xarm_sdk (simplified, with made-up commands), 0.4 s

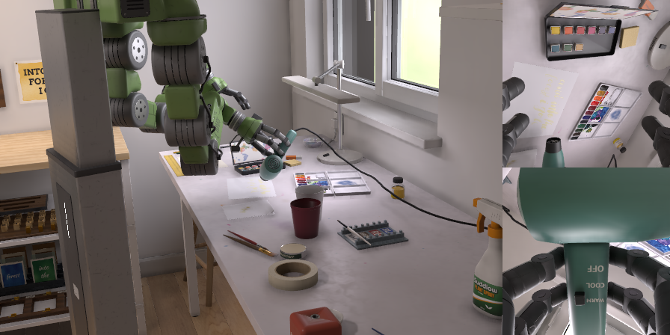R 508 47 153, 63 -55 -56, 27 82 -50, 29, tips 19 -22 146, 18 23 146, -18 23 146, -18 -22 146. L 517 381 208, 43 -27 -86, 89 -3 45, 109, tips 19 63 147, 18 -62 147, -18 -63 146, -18 63 147. Base. Camera -527 -1574 649, 48 84 -27, 86 -51 -5
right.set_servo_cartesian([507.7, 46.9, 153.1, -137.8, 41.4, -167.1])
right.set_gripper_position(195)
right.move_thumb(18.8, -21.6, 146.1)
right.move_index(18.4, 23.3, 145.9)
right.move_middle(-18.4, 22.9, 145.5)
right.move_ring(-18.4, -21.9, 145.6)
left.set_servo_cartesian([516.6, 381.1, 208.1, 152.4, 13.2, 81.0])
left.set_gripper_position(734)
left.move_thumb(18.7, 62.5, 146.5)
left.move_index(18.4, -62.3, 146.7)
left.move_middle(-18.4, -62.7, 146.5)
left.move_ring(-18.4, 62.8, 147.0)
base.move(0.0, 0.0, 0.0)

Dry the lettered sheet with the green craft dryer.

right.set_servo_cartesian([509.8, 52.6, 153.6, -137.8, 41.4, -166.9])
right.set_gripper_position(96)
right.move_thumb(18.9, 10.2, 131.2)
right.move_index(17.4, -23.9, 116.9)
right.move_middle(-19.4, -24.0, 115.5)
right.move_ring(-19.4, 23.2, 116.6)
left.set_servo_cartesian([516.4, 381.2, 208.2, 152.4, 13.2, 81.0])
left.set_gripper_position(735)
left.move_thumb(18.6, 62.7, 146.5)
left.move_index(18.4, -62.7, 146.7)
left.move_middle(-18.4, -62.6, 146.2)
left.move_ring(-18.4, 63.1, 146.9)
base.move(-0.2, -0.2, 0.0)
